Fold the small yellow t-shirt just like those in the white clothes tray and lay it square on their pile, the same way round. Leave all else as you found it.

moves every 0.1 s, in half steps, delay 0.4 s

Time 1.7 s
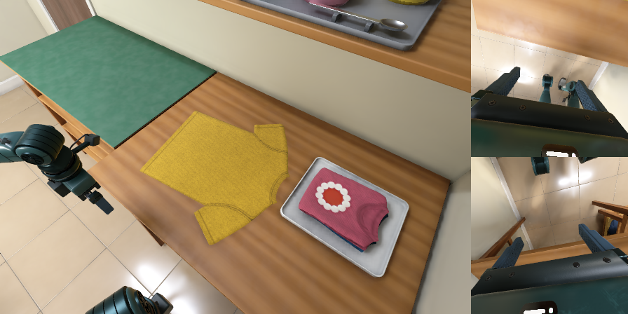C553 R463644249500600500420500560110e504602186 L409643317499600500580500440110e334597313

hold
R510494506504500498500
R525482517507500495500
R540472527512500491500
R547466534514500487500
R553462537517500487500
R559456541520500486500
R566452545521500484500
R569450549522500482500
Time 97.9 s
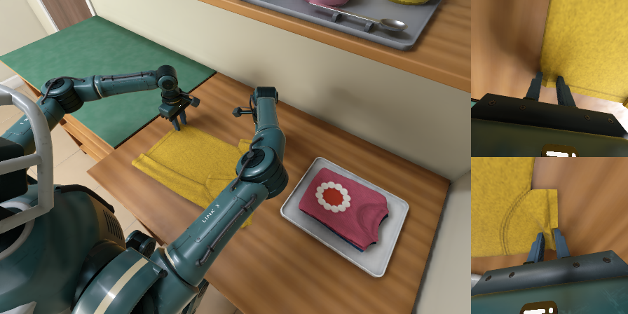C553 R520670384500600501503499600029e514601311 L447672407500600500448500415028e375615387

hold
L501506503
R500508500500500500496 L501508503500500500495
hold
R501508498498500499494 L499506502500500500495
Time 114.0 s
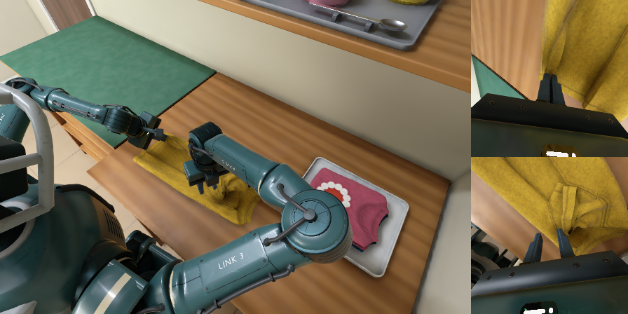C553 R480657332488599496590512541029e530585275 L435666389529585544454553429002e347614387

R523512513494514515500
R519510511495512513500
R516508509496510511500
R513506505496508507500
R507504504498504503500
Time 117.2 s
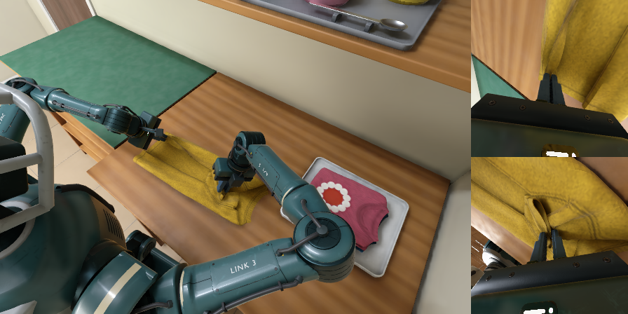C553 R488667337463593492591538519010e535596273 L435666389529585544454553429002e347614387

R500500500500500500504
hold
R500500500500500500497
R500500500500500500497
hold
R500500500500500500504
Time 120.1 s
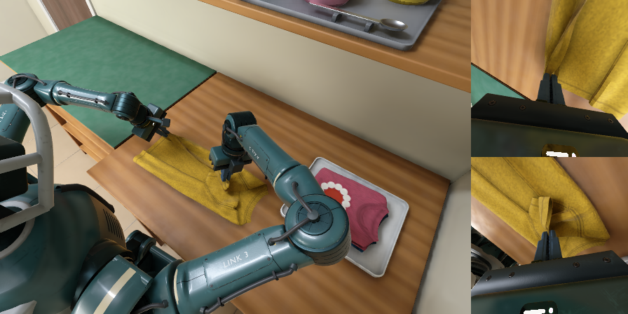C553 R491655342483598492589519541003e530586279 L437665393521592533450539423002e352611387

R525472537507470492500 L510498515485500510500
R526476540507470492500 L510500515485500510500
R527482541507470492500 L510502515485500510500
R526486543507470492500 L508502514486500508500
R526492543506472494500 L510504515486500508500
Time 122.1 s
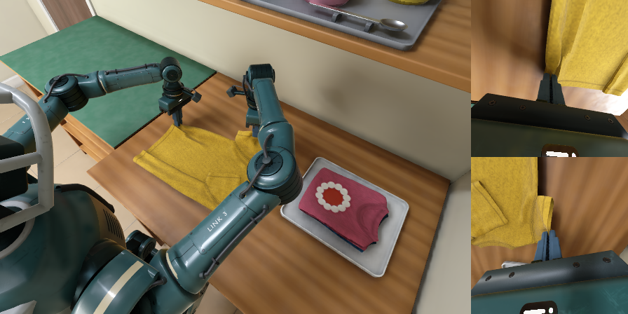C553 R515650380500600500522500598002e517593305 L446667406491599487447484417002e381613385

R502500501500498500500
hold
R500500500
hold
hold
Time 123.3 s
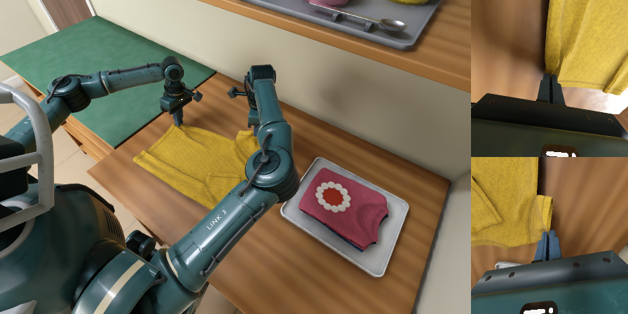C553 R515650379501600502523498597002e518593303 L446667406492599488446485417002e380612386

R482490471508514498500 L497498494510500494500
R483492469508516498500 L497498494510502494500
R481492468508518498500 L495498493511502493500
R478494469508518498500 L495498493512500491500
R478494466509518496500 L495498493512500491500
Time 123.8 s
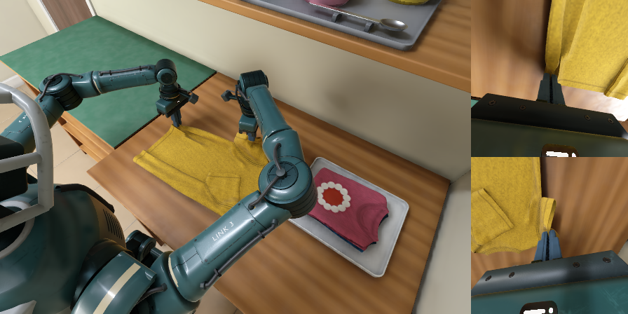C553 R511648372504600508534491593002e524588294 L445666405497600496446495416002e374612387

R478496466509518496500 L495498493511500493500e474494501
R477498464509520496500e504482468 L495498493511500493500e474490501
R479500465509520496500e503482471 L494498490511500493500
R477504464507520495500e501484478 L493498492514500492500
R478508466506522497500 L496500491514500492500
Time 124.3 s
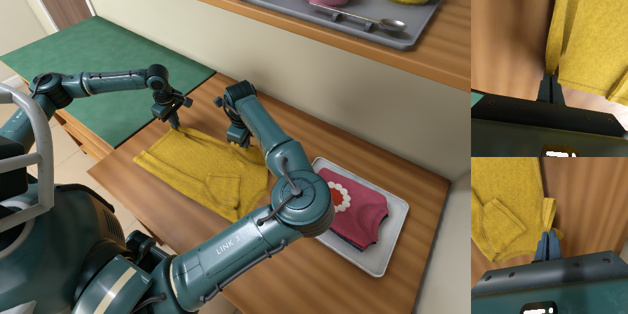C553 R505646363509598516549482585002e527585285 L444666403505600507445509417002e366611388

R478510466505522496500 L493502492513500494500
R478512466506522494500 L494502490511500493500
R478516466506522494500 L493500492512500491500
R479518467506520494500 L495502493512500491500
R481520468506520494500 L495502493511500493500
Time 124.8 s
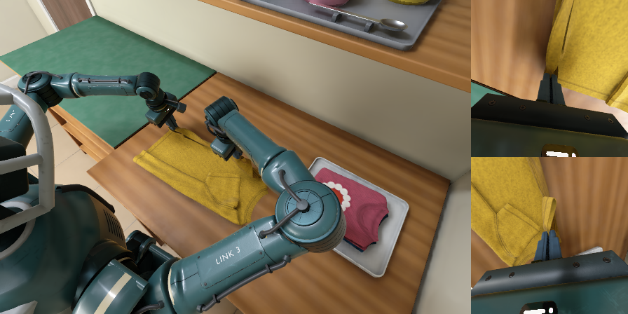C553 R499647354517597520563474573002e527581279 L442666400512597519446522419002e360610388

R480522470505520496500 L496504491510500494500
R482526471504516498500 L495504493510500494500
R483526474501512498500e494494510 L495502493511500493500
R484526475501510498500 L495502493511500493500
R485526478501510498500 L495502493510500494500
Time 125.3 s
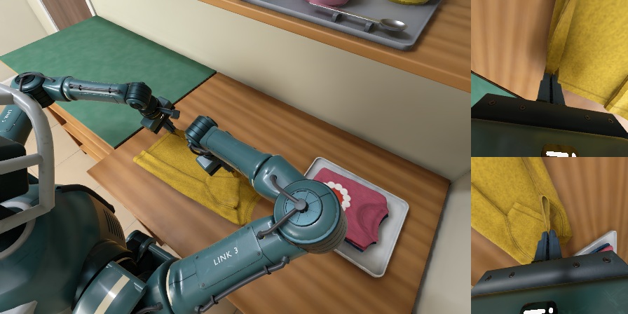C553 R494652346526594521574466558003e526579279 L441666398519594529449535422002e355611388

R487528479501510498500 L497502494507500495500
R488524481501510498500 L497502494507500495500
R488522481501508498500 L496502495507500495500
R488520484501508498500 L498502496506500497500
R494512490 L499502497504500498500
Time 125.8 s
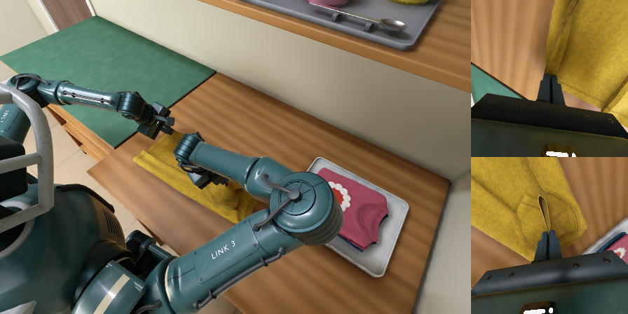C553 R490660339530593519579464550003e525579282 L440667396525589537451545425002e352612387

hold
hold
hold
hold
hold
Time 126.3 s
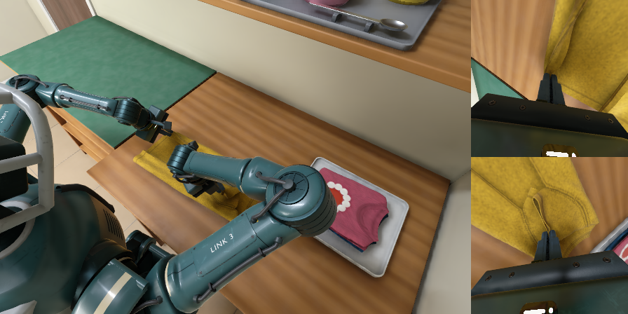C553 R488664336532593518581463545003e524580285 L439667395527587541453550427002e350612387

R497500498498500503510 L498500496493500505511
R495502497497500505513 L497498494485500510518
R495504497496500507500 L495498493484500512500
R495504497495500509506 L495498493484500512512
R493504496497500510500 L495498493482500511500
R493504496495500509505 L495498493482500511507
R493502496495500509500 L495498493482500511500
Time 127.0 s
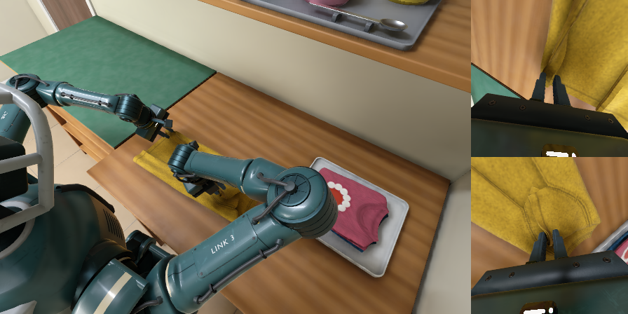C553 R487664335529594516582466546016e525581284 L438667394522591534450541424020e352611387

R494502499496500507500 L496500491481500512500
R493502496496502507500 L494502490479500513500
R490500494495500509500 L494504487478500515500
R488498493494500510500 L491506488478500515500
R488498493494500510500 L490506485479500513500
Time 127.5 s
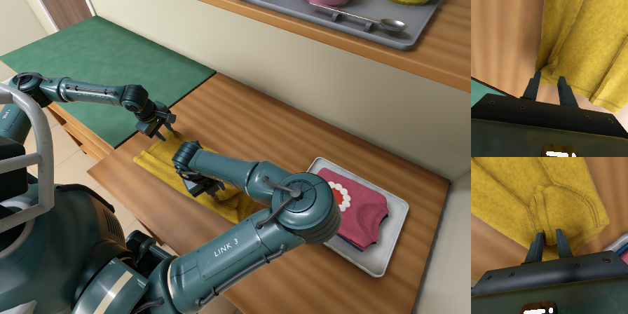C553 R485665335522597513585475547026e527583283 L437666392512598519447522418034e355611388

R489500496495500509500 L490504485486500508500
R487500495495500509500 L490502485e498492499
R488500493495500509500e500500496 L490502485e490492501
R491498492495500509500 L488500484
R491492495495498509500 L490500485
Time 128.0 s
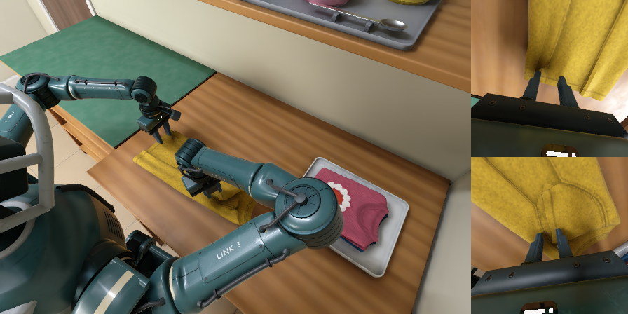C553 R482664333513599508586484548026e528584282 L435668388500600500445501416034e359612388

R493488496495498509500 L491502483
R495486497496498507500 L491500483
R495486497496496507500 L489500482
R495486497496496507500 L490500485
R495486497497496505500 L490498485
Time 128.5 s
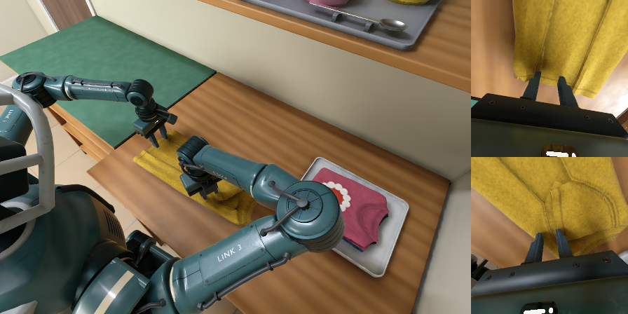C553 R479663332505600503587494549026e528584280 L432668384500600500445501416034e357611388

R497482498498496503500 L492484486
R498476499499496502503 L494466490
R498472499500494500500 L495458493
R498472499500494500500 L493458492
R498472499500494500500 L493460492
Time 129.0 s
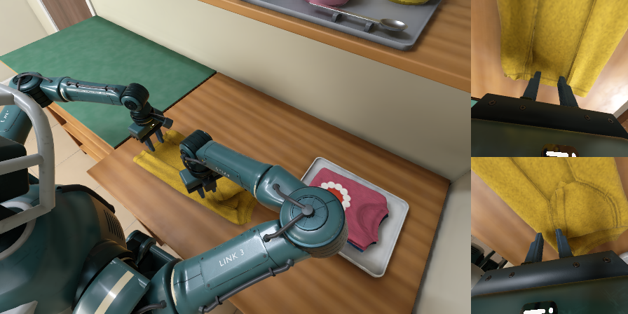C553 R478659331500600501585500552026e529584278 L429667380500600500445501416034e354610387

R498476499500494500500 L496462491
R500484500 L499476495
R500494500
hold
hold
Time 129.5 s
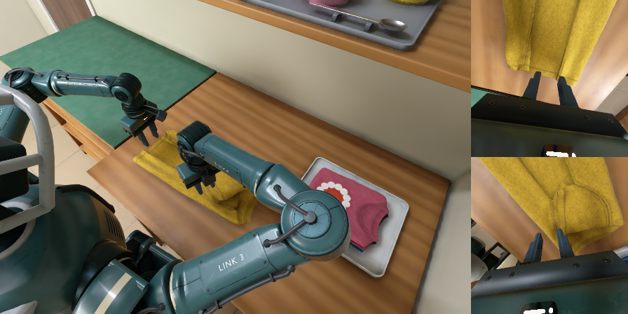C553 R478652331500600501582500557029e529582276 L428656378500600501445501416034e353606387

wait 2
R499500511498506499500 L497502498500490500500
R496500523500512500503 L496504495500478500500
R493500528500516500500 L496506495500472500500
R494498531500520500500 L496506495499472497500e492494498
R491498536500522500500 L494504494499470497500
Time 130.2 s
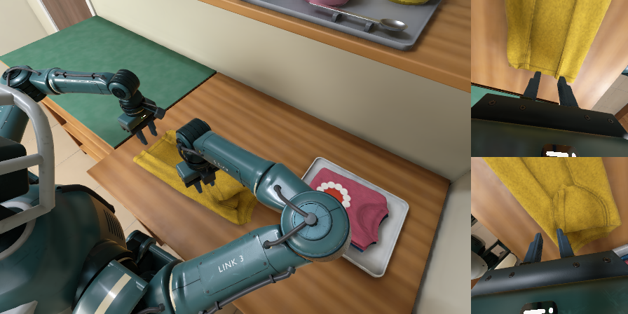C553 R478651331500600500583500556029e528582277 L428655378500600500447500415034e353605387

R492498539500522500500e479488532 L493504492501470498503
R491498541500524500500e477486533 L495508493500468500500
R489498544500526500503 L495508493499466497500
R488500546500528500500 L493506492499464497500
R485500547500528500500 L493506492501464498500
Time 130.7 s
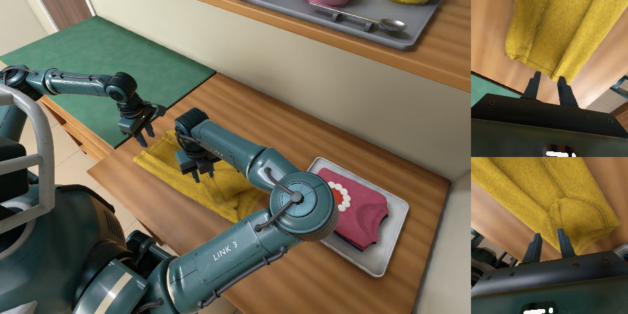C553 R476651340500600500592500540032e524580285 L426656376501600501472501404036e351604387

R484500548500530500500 L495506493501464498500
R480502551500532500500 L493508492499464497500
R477504552501532498500 L492508493499462497500
R476504551501532498500 L493508492501462498500
R472506549500530500500 L493506492500462500500
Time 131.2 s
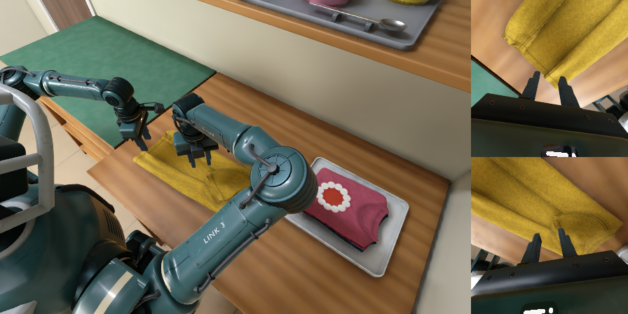C553 R472650353500600499599500515035e517579295 L425658374502600502504502400037e349605386

R469508549499528502503 L493506492498462499503
R466510547499524502500 L493508492499464497500
R462512545499522502500 L493508492501464498500
R461514544500520500500 L495506493501464498500e497492498
R461516544497520501500 L495506493501466498500
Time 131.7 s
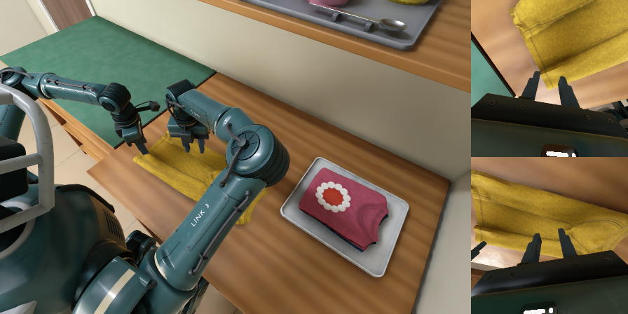C553 R465652366500600498599500486037e507580307 L423660372503600503539501408040e348606386

R460516542497518501500 L494506494499468497500
R459514539499518502503 L494506494499468497500
R459514536499518502500 L495506493500470500500
R460516534497516501500 L495506493500472500500
R461516533498514499500 L494506494501474498500
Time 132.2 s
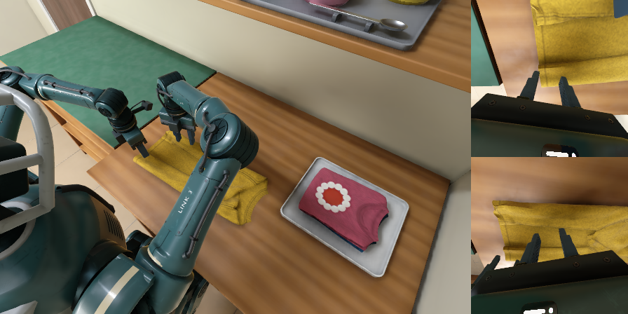C553 R455656378499600496595500468038e495585318 L421662370504600505566501425040e346605386

R464516530500514500500 L496506495499476497500
R466514527500514500500 L498502496498484499500
R470512524499514502500 L500500500500494500500
R474510522499510502500
R478510518500508500500 L500500500
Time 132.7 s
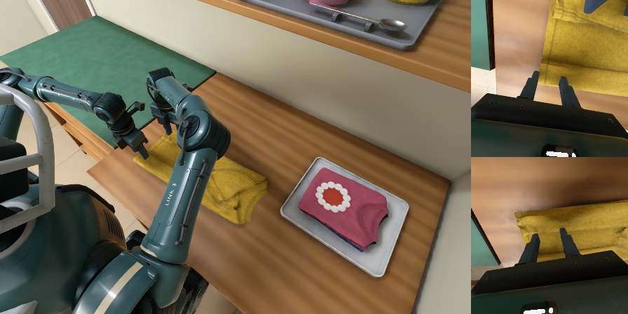C553 R444660387498600494589500454041e482591326 L420663368504600506583500444040e345606386

R487506511500506500500
hold
R499500502
hold
hold
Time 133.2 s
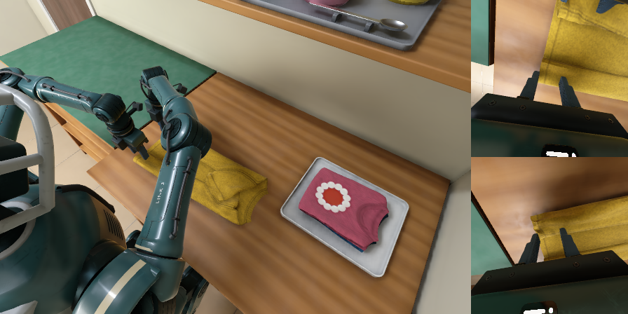C553 R438662392496600494584500446041e474596329 L420663368503600506585500447040e346606386

R500504500 L500504500
R500510500 L502510501
R500514500 L503514499
R500514500 L504516500
R501514498 L504516500
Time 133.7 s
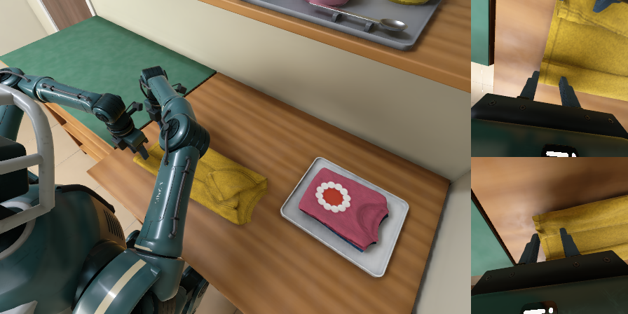C553 R438662392496600494584500446041e473597329 L420663368503600506585500447040e346606386

R501514498 L503516502500502500500
R500514500 L502514501
R500512500 L502512501
hold
hold
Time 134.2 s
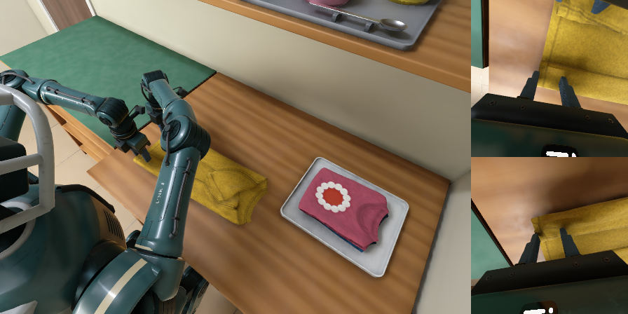C553 R438666392496600494584500446041e474598329 L421668368503600506584500446040e347608386

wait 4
R500504500 L500502500
R500508500 L500506500
R500508500 L500508500
R500508500 L500506500
R500508500 L500506500
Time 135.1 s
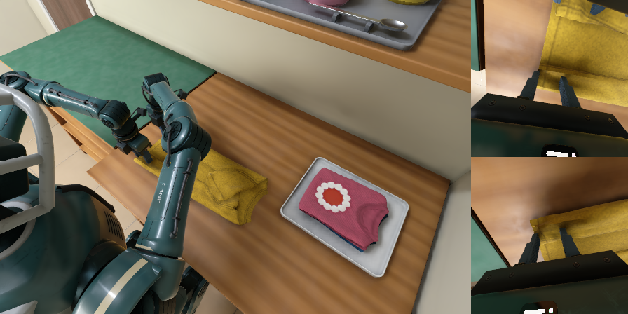C553 R438668392496600494584500446041e474599330 L421669369503600506584500446040e347609386

R500508500
R500508500 L500504500
L500504500
hold
L500504500
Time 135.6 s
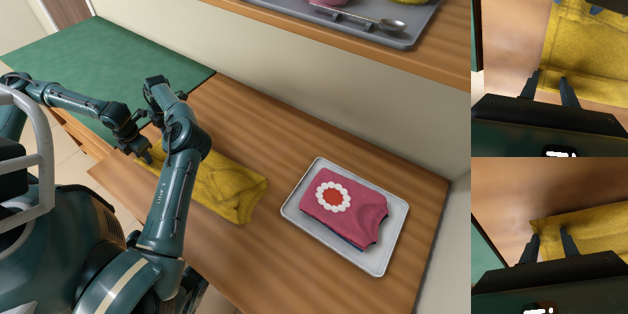C553 R438669392496600494584500446041e474600330 L421670369503600506584500446040e347610386

hold
hold
R500508500500500500493 L500504500500500500494
L500506500
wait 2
R501508498498500499496 L500506500498500499495
hold
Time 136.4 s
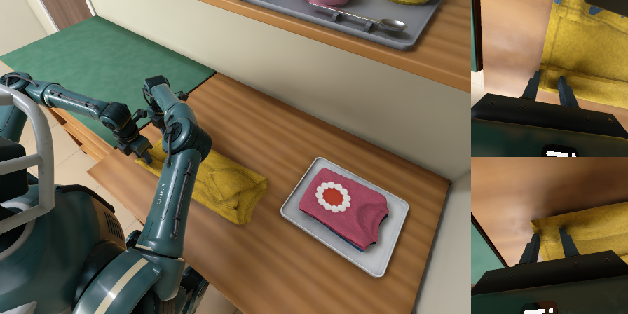C553 R438670392496600495584500446034e474600330 L421671368503600506584501446035e347610386

hold
hold
R498508499500500500494 L500506500500500500495
hold
R500508500
hold
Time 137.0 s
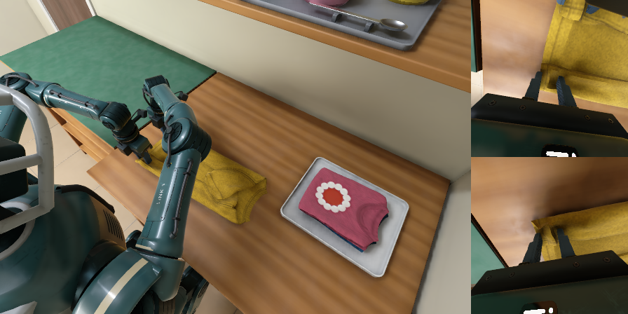C553 R438670392496600494584500446031e474600330 L421671368504600506584500446030e347610386

R500508500498500499496 L500506500500500500495
hold
hold
hold
R500508500499500502493 L500506500500500500495
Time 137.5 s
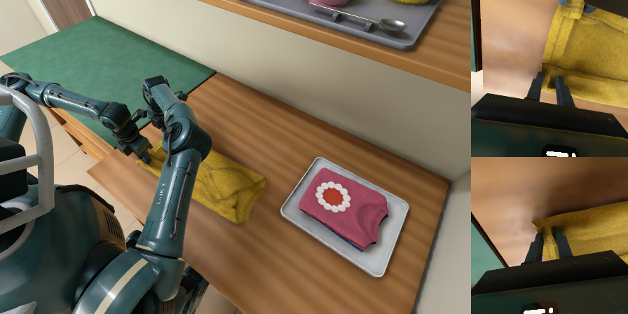C553 R438670392497600495584500446022e474600330 L421671368504600506584500446021e347610386

hold
hold
hold
R498508499498498499495 L499506502498500499494
hold
R498510499500500500493
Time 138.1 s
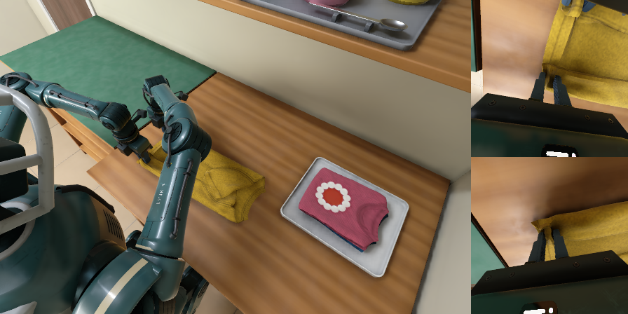C553 R438670392496600495584500446017e474600330 L421671368504600506584500446017e347610386

hold
R500508500 L500506500499500502496
hold
hold
L499506502
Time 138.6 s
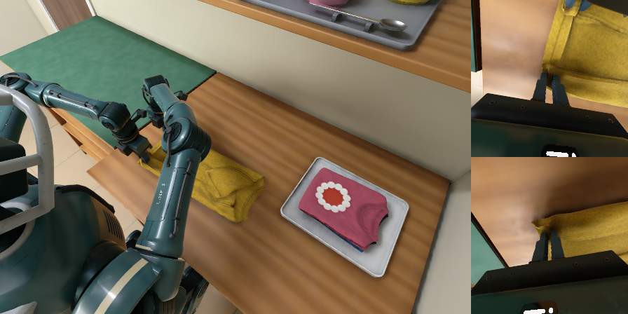C553 R438669392497600495584500446008e474600330 L421671368504600506584500446013e346610386

L499508502500500500497
hold
L499506502
hold
hold
hold
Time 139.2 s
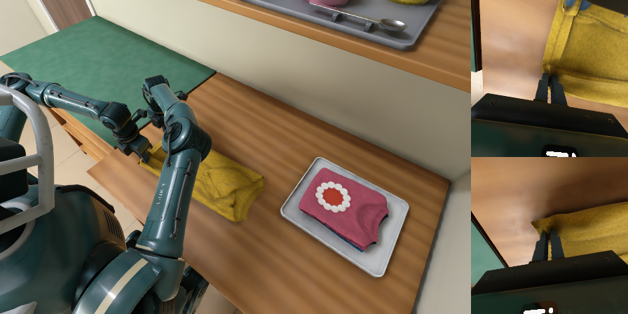C553 R438669392496600495584500446008e474600330 L421671368504600506584500446007e347610386

hold
hold
R498508499
hold
hold
hold
hold
hold
hold
L499508502
hold
L499506502
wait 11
L500508500
hold
R498510499 L499506502
hold
R498508499
hold
hold
hold
hold
hold
L499508502
hold
hold
L499506502
hold
hold
hold
hold
hold
L499508502
hold
L499506502
hold
hold
hold
hold
hold
L499508502
hold
hold
hold
R502496497499500502500 L503496499501500503500
R506484494500500504500 L506484497502500504500
R510474494501500505500 L510472494504500505500
R510466494503500506500 L508464493504500505500
R511462493503500506500 L511460493503500506500
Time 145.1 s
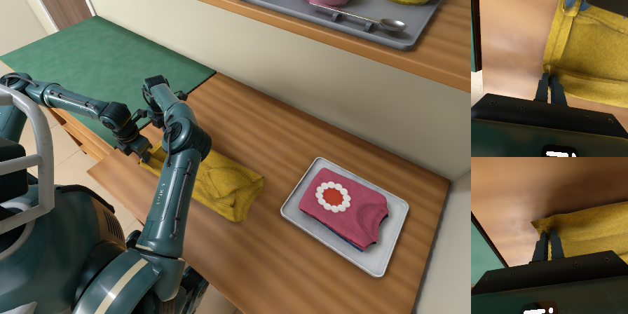C553 R438669392496600495584500446007e475600330 L421670368503600506584500446007e347610386

R514458492503500506500 L514460492503500506500
R517458491503500506500 L518458489505500507500
R518456489503500506500 L519456488505500507500
R521456487503500506500 L521456487505500507500
R525458484505500507500 L522460485505500507500
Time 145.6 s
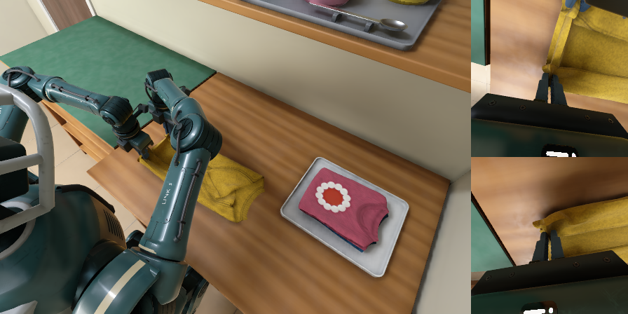C553 R441660390491600497584506446007e482593326 L424661367498600509584506446007e354604387

R528462484505500507500 L526462483503500506500
R528464484503500506500 L529464482503500506500e547466490
R528468484502500508500 L529468482505500507500
R528472484504500509500 L528472484505500507500
R528476484505500507500 L528476484505500507500e545466482
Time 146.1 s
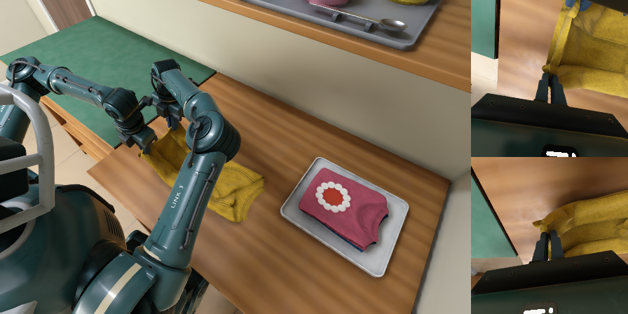C553 R447649386485599501583514447007e492587320 L430650363492599514583514446007e365597386

R525478484503500506500 L526478483503500506500e538456478
R523480483503500506500 L523480483503500506500e534466480
R521484487 L519484488e530480485
R513492494 L511492493501500503500e517492491
R504498498500500500500
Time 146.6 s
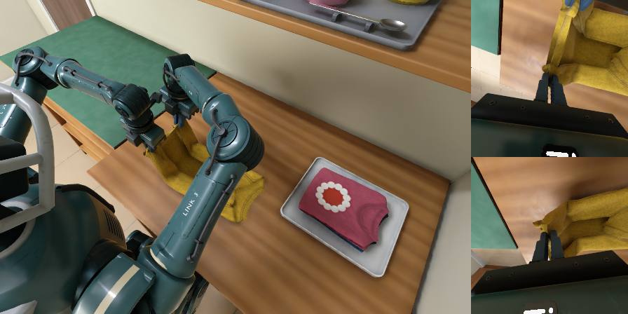C553 R454641382478597505582521447007e502583313 L437642358485597518582522447007e378587381

R500500500
hold
hold
hold
hold
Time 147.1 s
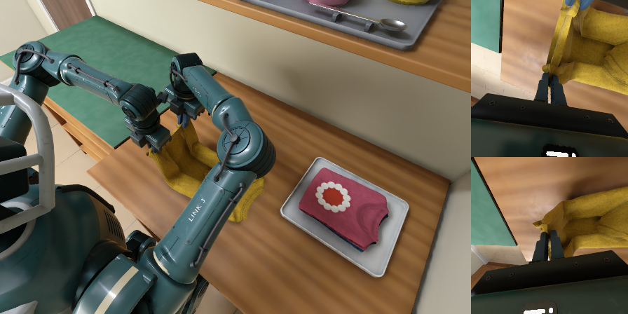C553 R457639380476597506582523447007e505583310 L440640356483597519582524447007e381585379

hold
B499498500
B499494500
B499487500
B499480500
B499475499
L501500498502500501500 B498471499
L500500500 B498467500
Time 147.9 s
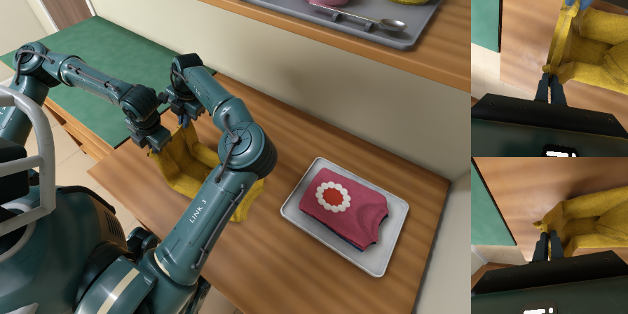C553 R459639379476597506582523447007e507583309 L442640355483597519582524447007e383585378

B498465500
B498465500
B498465499
L500500500 B498467500
B498470500
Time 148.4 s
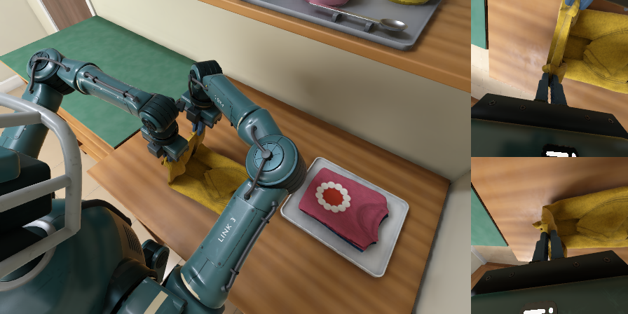C553 R472639370476597506582523447007e521583300 L456640346483597519581525447007e397585369

B498474500
B499479499
B499486499
B500492500
hold
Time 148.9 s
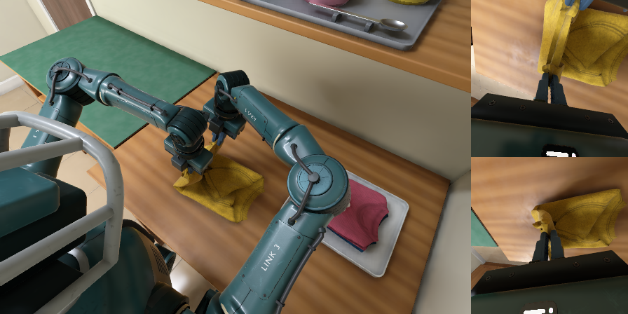C553 R487639361476597506582523447007e535583291 L470640337483597519581525447007e412585360

hold
hold
hold
hold
R507504495502500504500 L507504495501500503500
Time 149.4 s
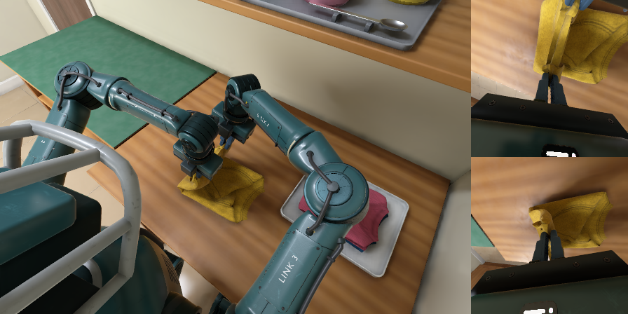C553 R490639359476597506582523447007e539583288 L474640335483597519581525447007e415585358

R513508489503500506500 L515508490503500506500e528484484
R521512487505500507500 L521512487505500507500e537474475
R521512487507500508500 L523512488507500508500e542482475
R522514485507500511500 L524514486506500510500e547496478
R523516483507500511500 L527516485506498510500
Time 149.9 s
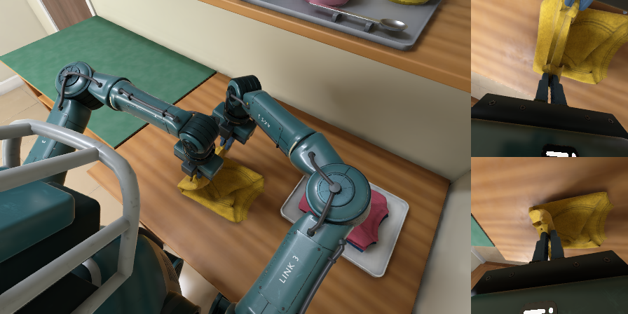C553 R492640358474596507581526447007e541583287 L475641334481596520581527447007e418584356

R525518484507500511500 L527518485507498511500
R525522484509500512500 L525520484507500511500e551494467
R525526484508500514500 L525524484507500511500e551488460
R523526483508500514500 L525526484507500511500e551498463
R521530484506500513500 L524528486508500514500
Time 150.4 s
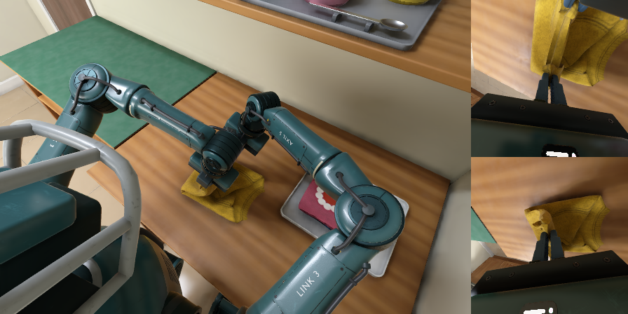C553 R498644354465593514578537449007e551587279 L482645330472593526578537450007e430582350

R521532487509500512500 L520530489508500514500
R518534489509500512500 L518532489509500512500
R515532490508500514500 L515532490507500511500
R514530492506500513500 L514532492506500513500
R511530493507500511500 L513530494508500514500
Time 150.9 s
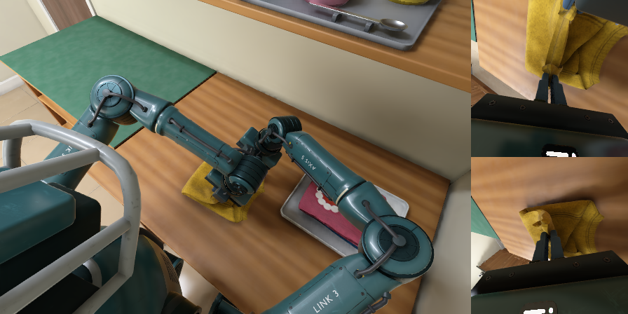C553 R504651350455587521573550453007e560596270 L488652326462586532573550453006e444583340

R508528493507500511500 L510528494509502512500
R507526495507500511500 L507526495507502511500
R506524497507500511500 L506524497506500510500
R506520497507500508500 L505520499505500507500
R504512498 L504512498504500505500
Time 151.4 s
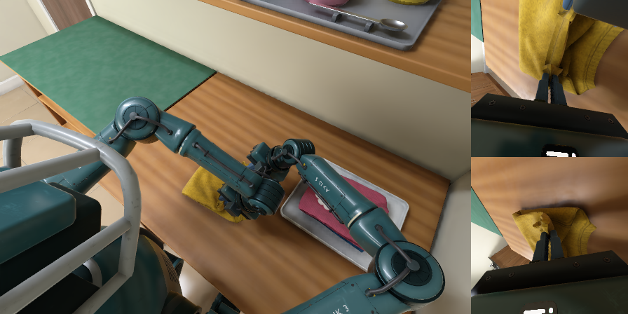C553 R507659347445579527567561457007e566605263 L491660324452579539566561457006e454590333

R501504498501500503500
hold
hold
hold
hold
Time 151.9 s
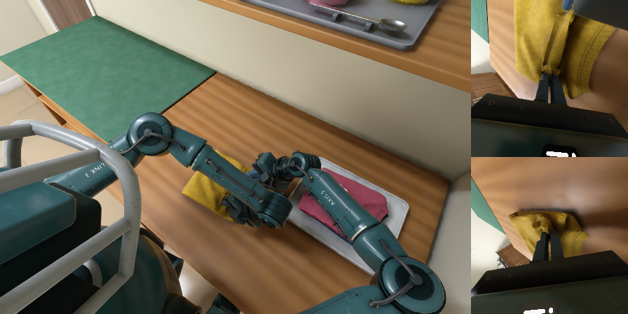C553 R508664347440574531562567460007e567610260 L492664323447574542562567460006e458595329

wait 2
R500500500499500497509 L500500500498500499509
R503500499494498490500 L501500498493500492500
R504500498488498484510 L504500498489500482514
R506500497488500481500 L506500497487500479500
R507500495487500479505 L507500495487500479519
R507500495487500479500 L507502495487500479500
